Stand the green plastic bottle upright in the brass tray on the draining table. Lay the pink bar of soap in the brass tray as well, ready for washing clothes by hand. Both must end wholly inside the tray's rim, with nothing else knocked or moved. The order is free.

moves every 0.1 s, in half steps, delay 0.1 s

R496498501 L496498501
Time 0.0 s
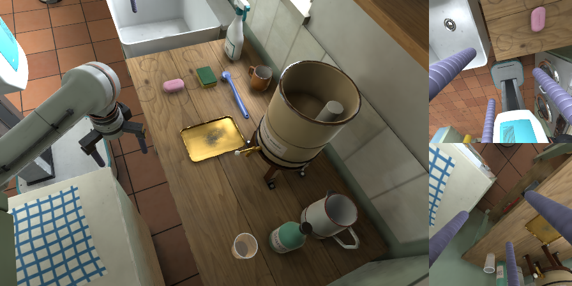C560 R448663337500600500462500592116e373632283 L437641472500600500538500408116e345560503

R501502516
R510508543
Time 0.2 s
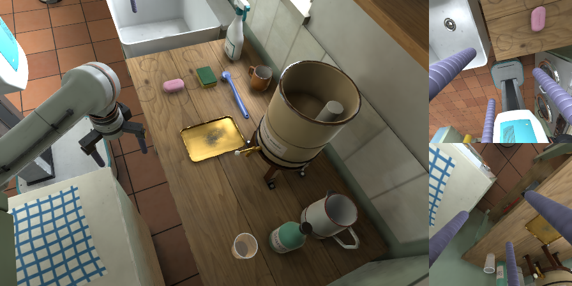C560 R448664338500600500462500592116e374632283 L437641472500600500538500408116e345560503

R518514570
R523520589
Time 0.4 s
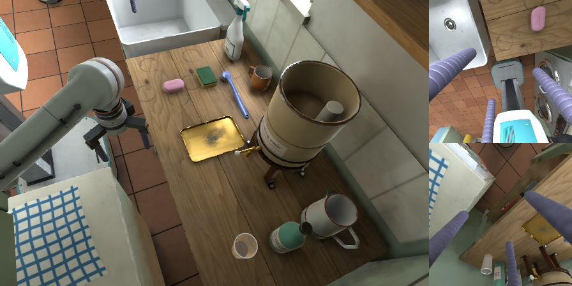C560 R450665346500600500462500592116e381634285 L437641472500600500538500408116e345560503

R525524597
R526526599499502498500
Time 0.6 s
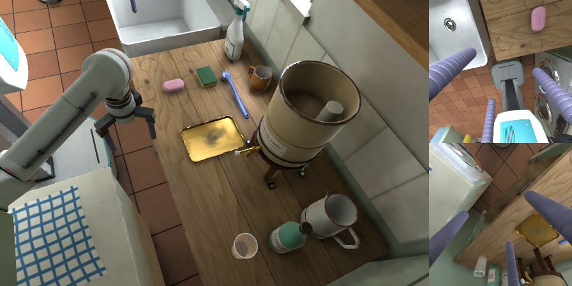C560 R454669357499600500462500592116e390636289 L437641472500600500538500408116e345560503

R523526598
R523528598
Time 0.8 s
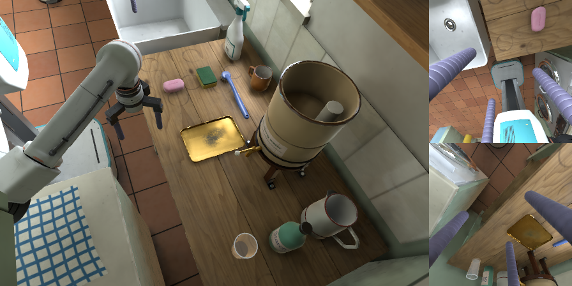C560 R456672368500600499463501593116e399639295 L437641472500600500538500408116e345560503

R525530597e573530556
R525532597e573534565 L498498501
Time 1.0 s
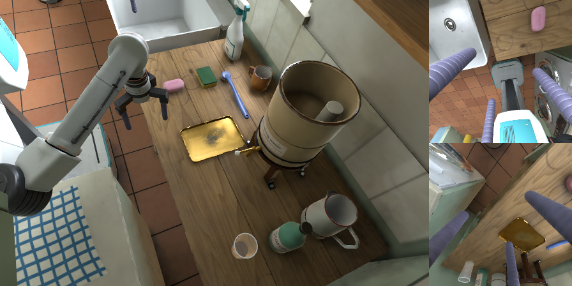C560 R460675378500600499463500593116e408642301 L437641472500600500538500408116e345560503

R524534595
R526534594
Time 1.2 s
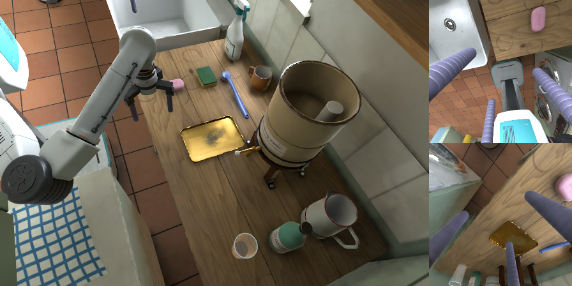C560 R462678386499600499463500593116e412643305 L437641472500600500539500408116e345560503

R524536595e556548576
R524536595e552556584
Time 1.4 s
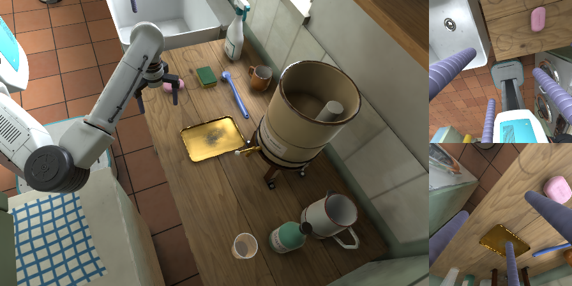C560 R466683400500600499463500593116e422649318 L438641472500600500538500408116e345560503

R524538593502502499500e544554585
R524536593e539548588
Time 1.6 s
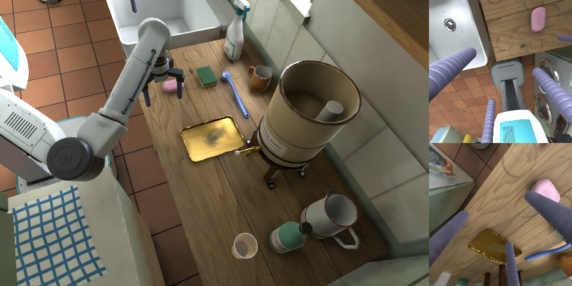C560 R469688410499600500463500593116e427655327 L438641472500600500538500408116e345560503

R524538595e534544592
R526538594e528538594
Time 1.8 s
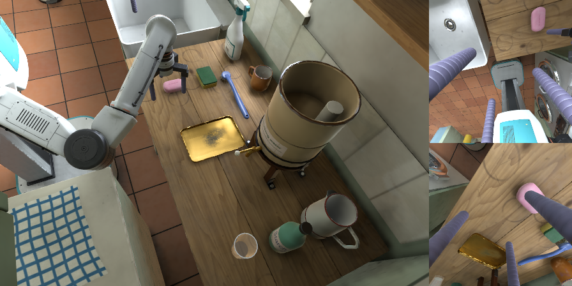C560 R472692421499600500464500593116e431659337 L438641472500600500538500408116e345560503

R521532579e520532582
R515522560e511524561
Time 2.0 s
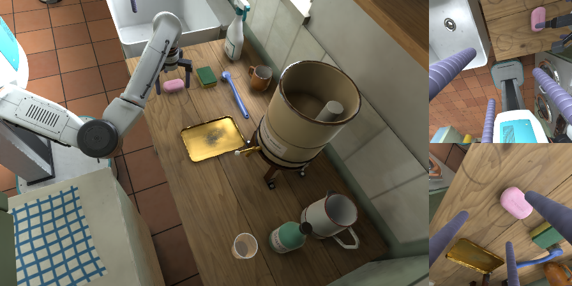C560 R474696430499600500464500593116e434663347 L438641472500600500538500408116e345560503

R509512535
hold
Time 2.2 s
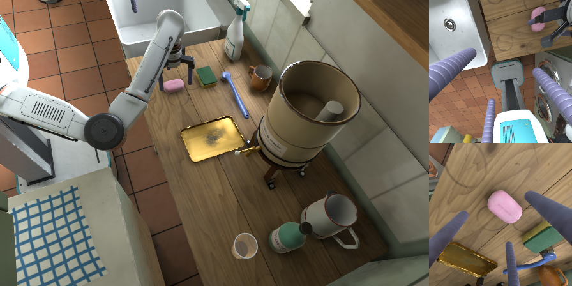C560 R476698435499600500464500593116e434664351 L438641472500600500538500408116e345560503

R498500501
R497498499499500498500
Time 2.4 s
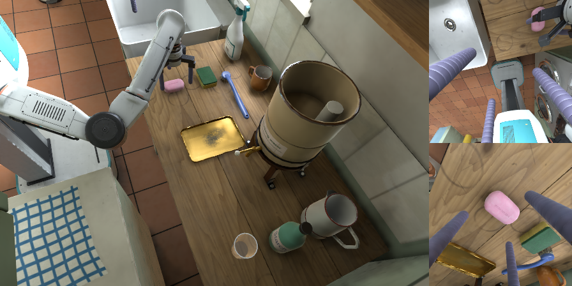C560 R476698435499600500464500593116e434664351 L437641472500600500538500408116e345560503

hold
R498498501500500500482
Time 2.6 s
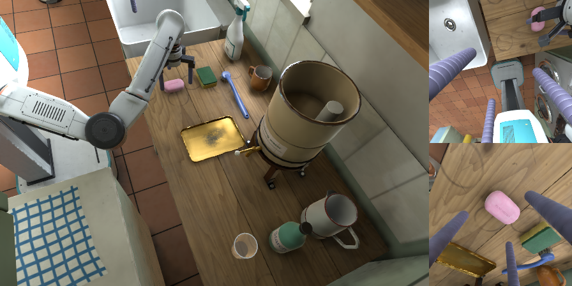C560 R475698435500600500464500593116e434664351 L437641472500600500538500408116e345560503

R498518501
R498550501e489540504
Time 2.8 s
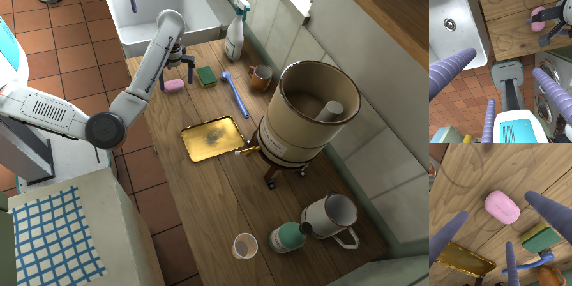C560 R476700435500600500464500593115e434665351 L437641472500600500538500408116e345560503

R497560499499500498500e485550505
R497544499e487538504
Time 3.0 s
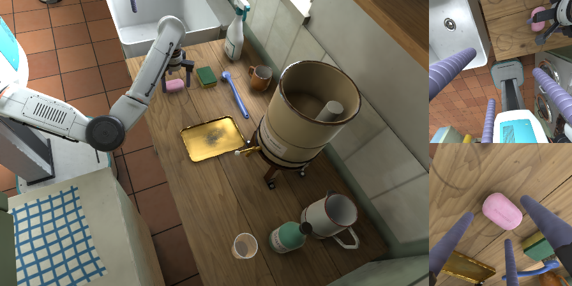C560 R476707435500600500464500593098e432671351 L438641472500600500538500408116e345560503

R498524501 L496498501
hold
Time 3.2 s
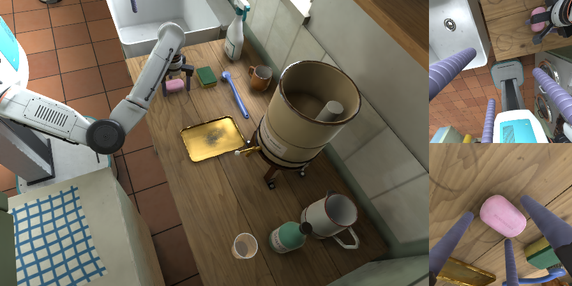C560 R476711434500600500464500593098e431673351 L438641472500600500538500408116e345560503

hold
hold
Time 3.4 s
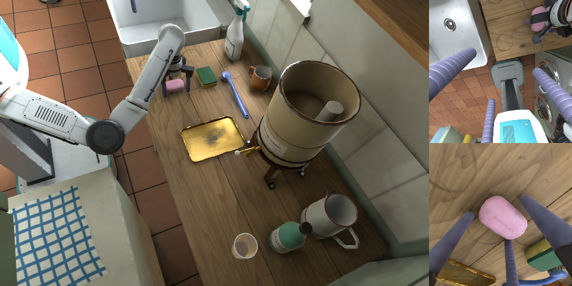C560 R476711434500600500464500593098e431673351 L437641472500600500538500408116e345560503

hold
R496498501
R494496502
hold
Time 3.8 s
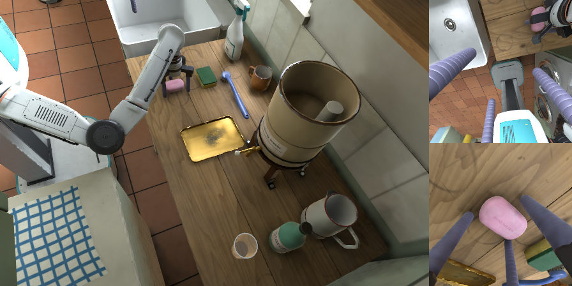C560 R475711435500600500464500593098e431673351 L437641472500600500538500408116e345560503

hold
R498496501500500500460
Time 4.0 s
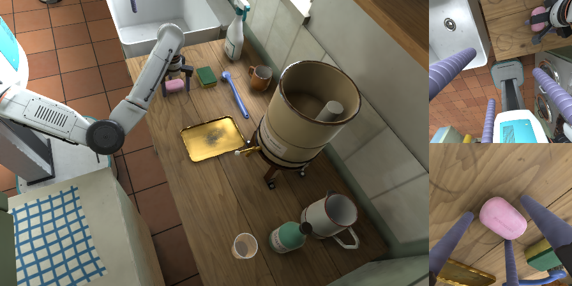C560 R475710435500600500464500593098e431673351 L437641472500600500538500408116e345560503

R498498501500500500460
R498498501500500500460
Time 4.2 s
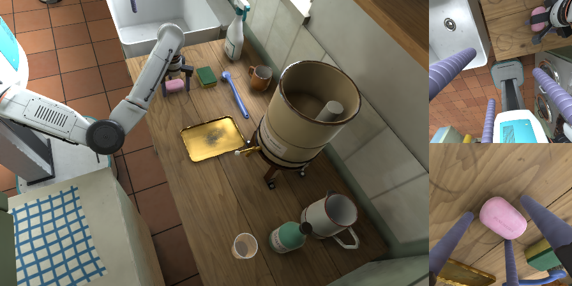C560 R475710435500600500464500593079e431673351 L437641472500600500538500408116e345560503

R498498501500500500460
R498498501500500500490
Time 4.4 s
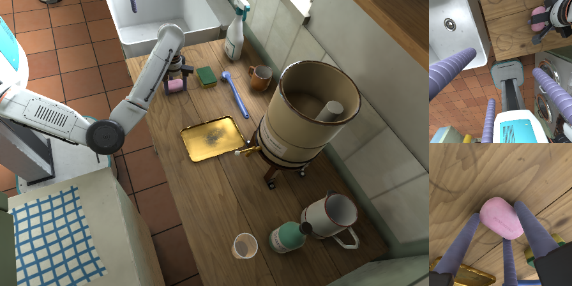C560 R475710435500600500464500593071e431673351 L437641472500600500538500408116e345560503

R497482499500500500490
R499460496500500500490
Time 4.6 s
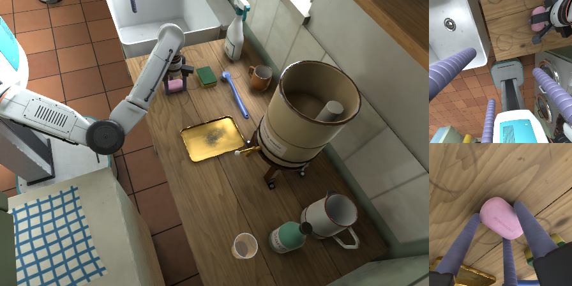C560 R475709434500600500464500593070e431673351 L437641472500600500538500408116e345560503

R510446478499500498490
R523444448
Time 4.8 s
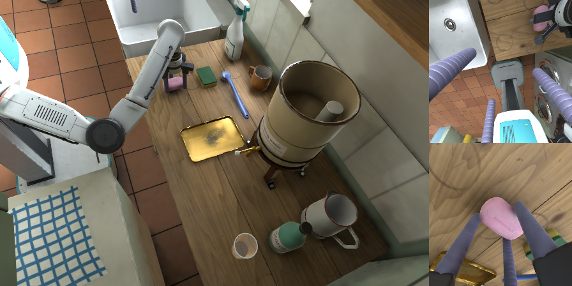C560 R476704432501600500464501593070e432669349 L437641472500600500538500408116e345560503

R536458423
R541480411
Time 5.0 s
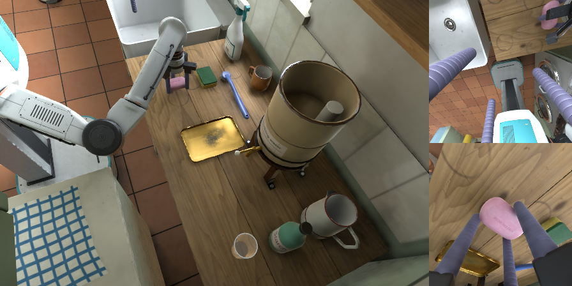C560 R481699424501600500464501593070e432665344 L437641472500600500538500408116e345560503

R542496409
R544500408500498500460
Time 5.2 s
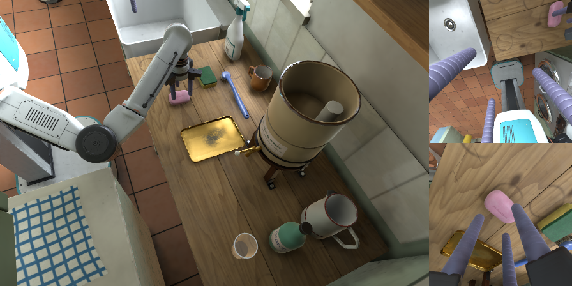C560 R486698414501600500463500593060e430664338 L437641472500600500538500408116e345560503

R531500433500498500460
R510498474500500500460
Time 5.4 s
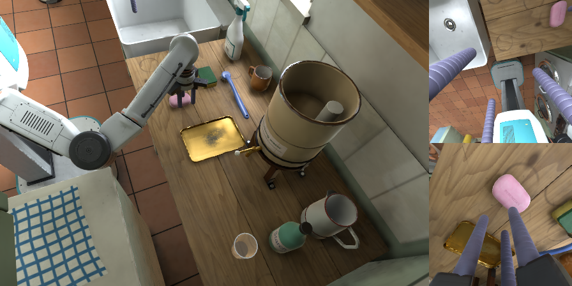C560 R490699405500600501463500593020e428663333 L438641472500600500539500408116e345560503

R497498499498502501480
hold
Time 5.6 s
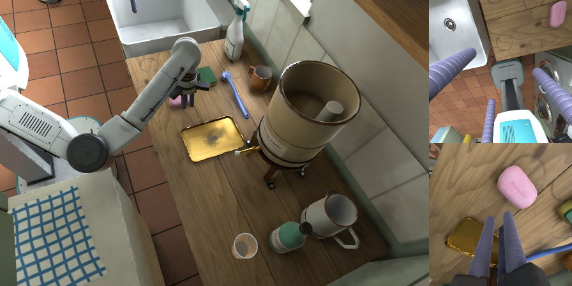C560 R490699405500600501463499593020e428663333 L437641472500600500538500408116e345560503

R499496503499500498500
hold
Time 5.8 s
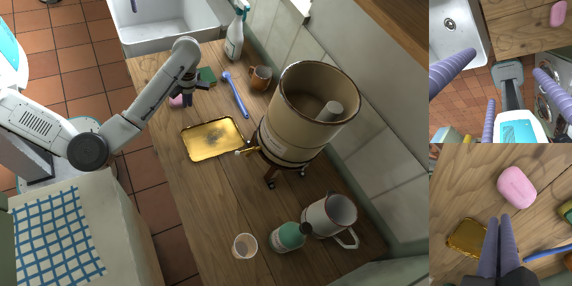C560 R490699405500600500463500593008e428663333 L437641472500600500538500408116e345560503

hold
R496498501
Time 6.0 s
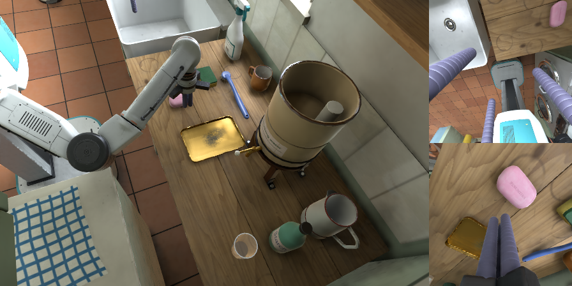C560 R490699405501600500463500593008e428663333 L437641472500600500538500408116e345560503

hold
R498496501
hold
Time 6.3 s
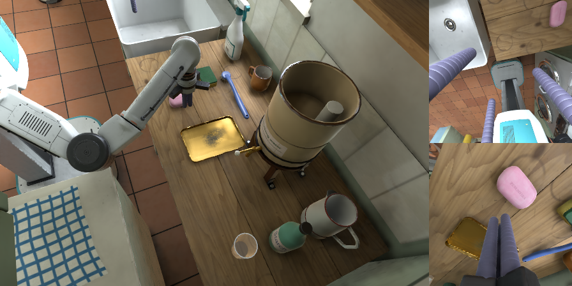C560 R490699405501600500463500593008e428663333 L437641472500600500538500408116e345560503

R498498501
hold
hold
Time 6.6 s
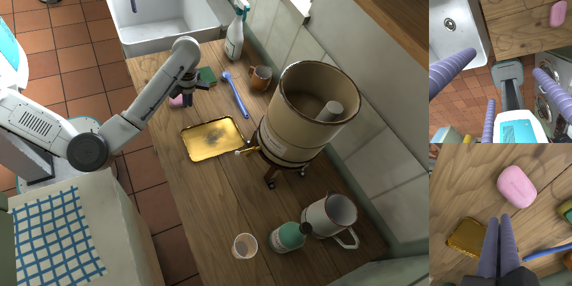C560 R490699405500600500463500593008e428663333 L437641472500600500538500408116e345560503

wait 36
R490492514500500500540
R481490527500500500540
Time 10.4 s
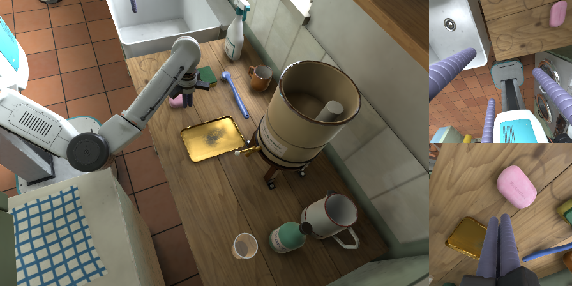C560 R490699405500600500463500593008e429663334 L437641472500600500538500408116e345560503

R475492540500500500540
R472496545500500500540
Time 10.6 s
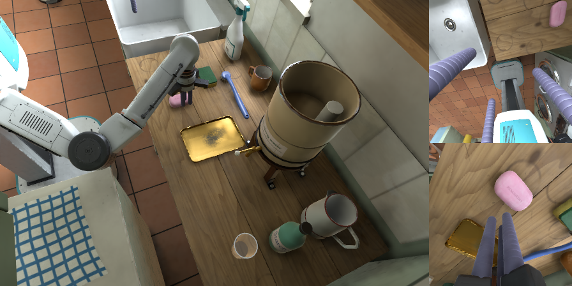C560 R488698409500600500463500593041e429663336 L437641472500600500538500408116e345560503

R474502538500500500540
R481506525500500500540
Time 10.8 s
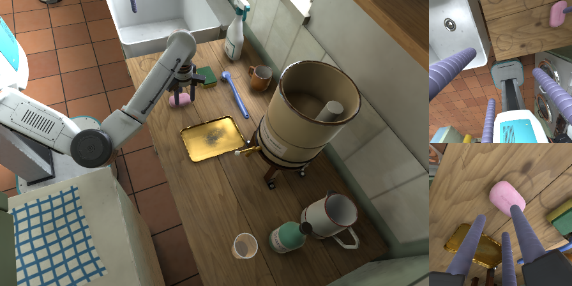C560 R485698414500600500463500593078e430663338 L437641472500600500538500408116e345560503

R490504514500500500527
hold
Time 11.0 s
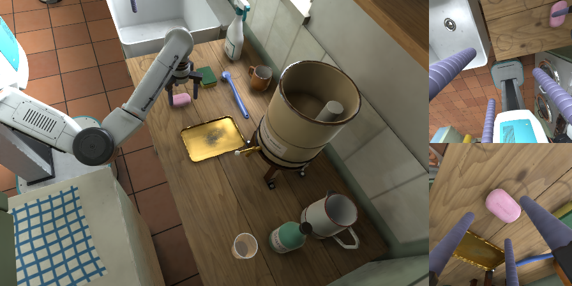C560 R483699416500600500463500593112e430664338 L437641472500600500538500408116e345560503

hold
hold
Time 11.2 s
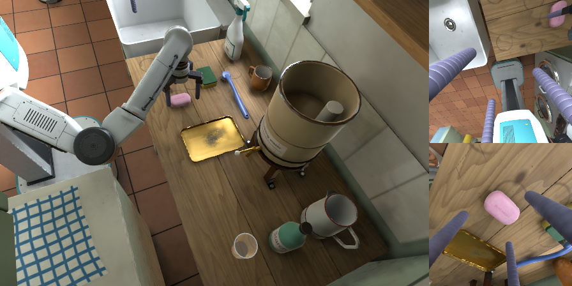C560 R483699416500600500463500593116e430664339 L437641472500600500538500408116e345560503

R496530501500500500482
R495560504500502500500
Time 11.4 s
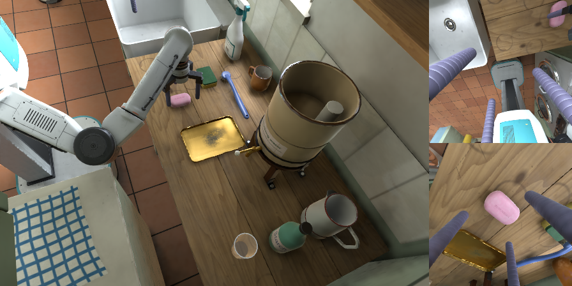C560 R483701416500600500463500593114e430666339 L437641472500600500538500408116e345560503

R494558506
R495538504
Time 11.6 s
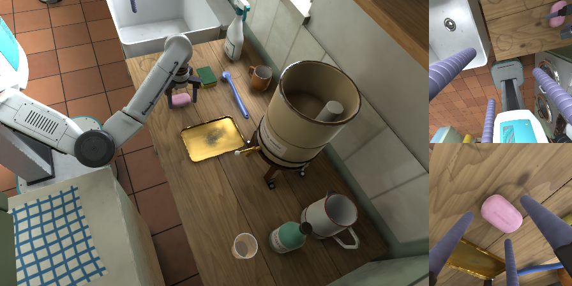C560 R483707417500600500464500593098e429668339 L437641472500600500538500408116e345560503

R496518501500500500500
hold
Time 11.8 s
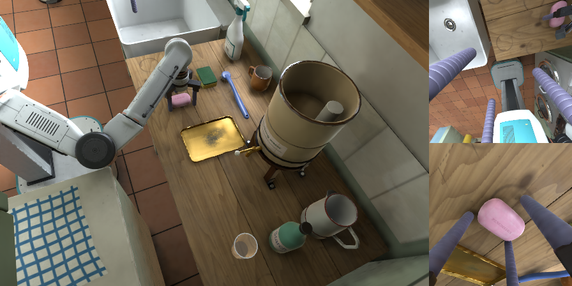C560 R483711417500600500464500593098e428671339 L438641472500600500538500408116e345560503

hold
hold
R498496501500500500460
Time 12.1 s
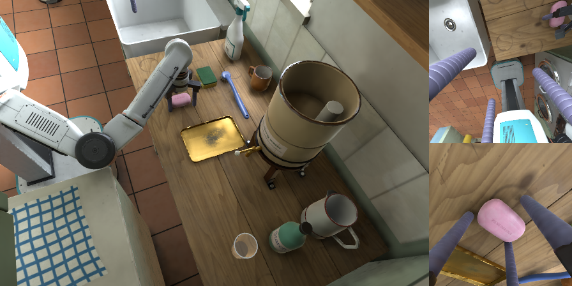C560 R483711417500600500464500593098e428671339 L437641472500600500538500408116e345560503

R498496501500500500460
R496498501500500500460
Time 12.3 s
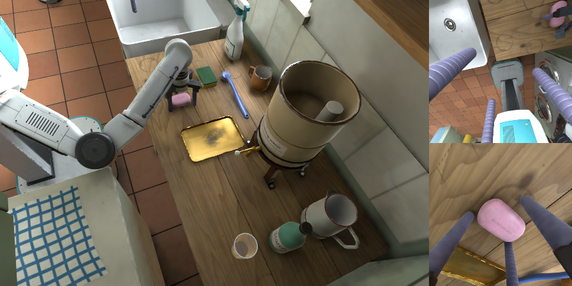C560 R483711417500600500464500593076e428671339 L437641472500600500538500408116e345560503

R496498501500500500460
R498498501500500500490
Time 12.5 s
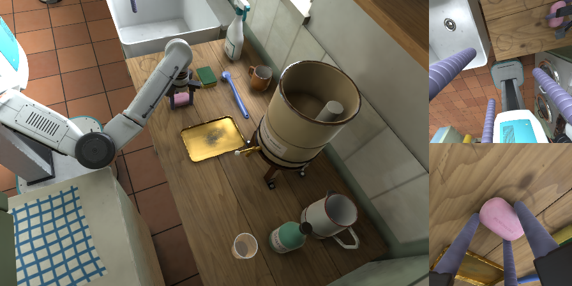C560 R482711417500600500464500593071e428671339 L437641472500600500538500408116e345560503

R498498501500500500490
R497486499500500500490
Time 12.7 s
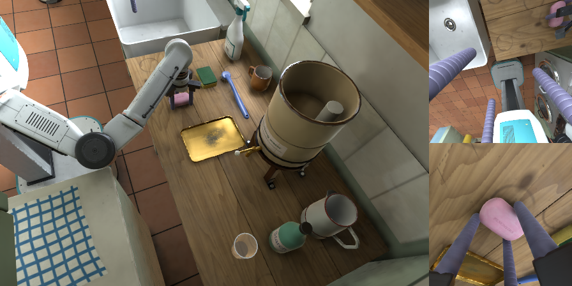C560 R483711417499600500464500593070e428671339 L437641472500600500538500408116e345560503

R499462496500500500490
R512444477
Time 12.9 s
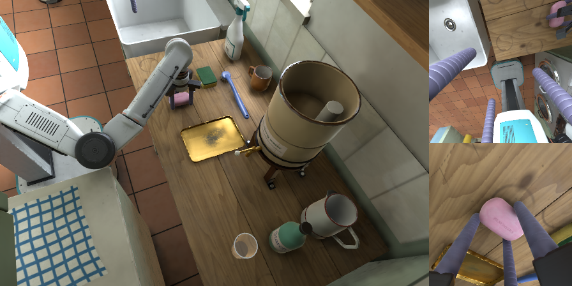C560 R483708416499600500464499593070e429669338 L438641472500600500538500408116e345560503

R526442445500502500500
R539458420
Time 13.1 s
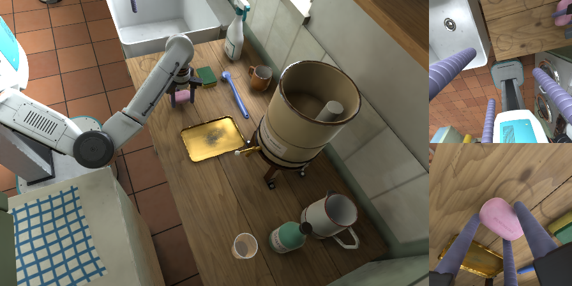C560 R486701411500600500465500594070e429665335 L437641472500600500538500408116e345560503

R546480407500502500500
R547496405
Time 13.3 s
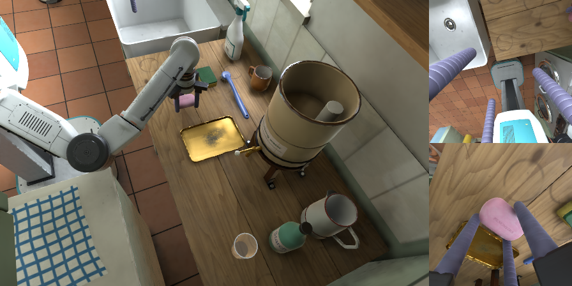C560 R491699400499600501465499594070e427662330 L437641472500600500538500408116e345560503

R548498407497504499500
R547500405
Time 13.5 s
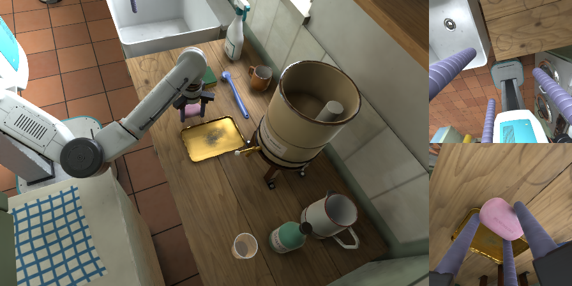C560 R497700390499600500467499594070e426660327 L438641472500600500538500408116e345560503

R548506407499502498500
R539514420
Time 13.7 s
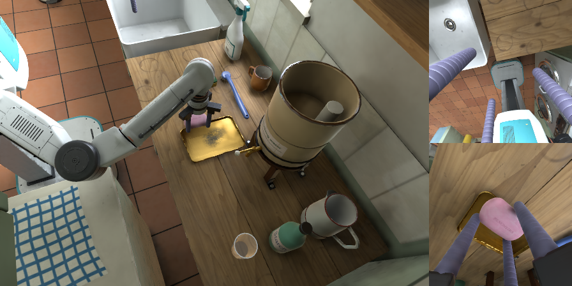C560 R502701379499600500467499594070e424659324 L437641472500600500538500408116e345560503

R526524445499502498500
R514522472
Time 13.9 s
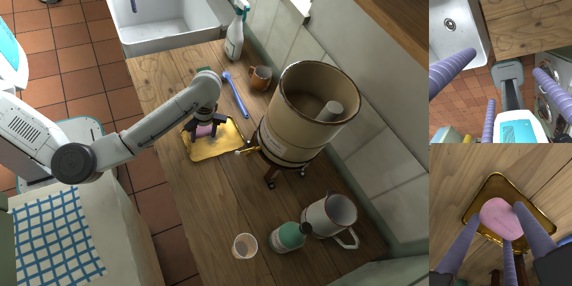C560 R506703372499600501468499595070e423659322 L437641472500600500538500408116e345560503

R502510493
hold
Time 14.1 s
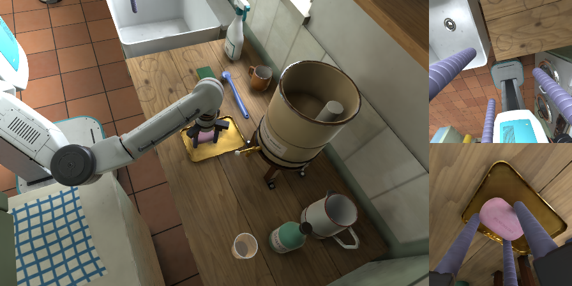C560 R507705371500600500468500595070e423660322 L438641472500600500538500408116e345560503

R496496501
hold
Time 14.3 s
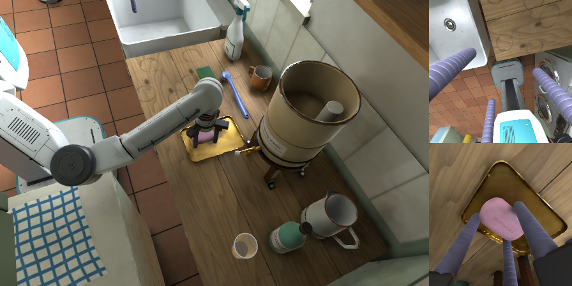C560 R506705371500600500468500595070e423660322 L437641472500600500538500408116e345560503

R498504501
R498518501
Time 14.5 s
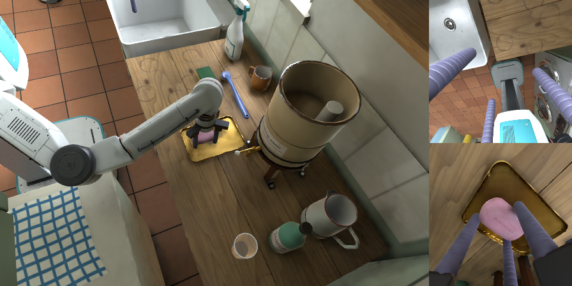C560 R506706371500600500468500595070e423660322 L437641472500600500538500408116e345560503

R496524501
R496518501
